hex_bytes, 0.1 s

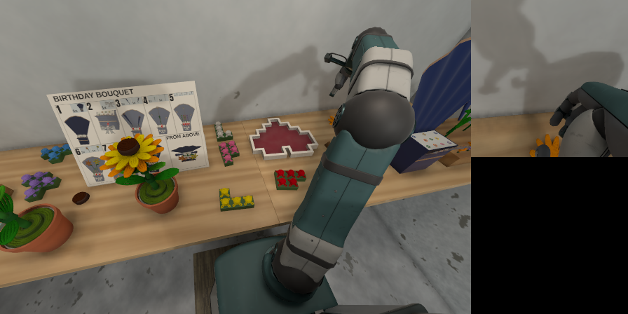R 400 344 652, -9 99 6, 56 0 83, 18, tips 17 23 107, 17 70 108, 6 44 74. Base. Head -12 49. Camera 507, 0 75 66, 100 0 0

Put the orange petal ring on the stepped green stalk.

72488789B7F17F784BCDB800800800800800800800800800800800800800800
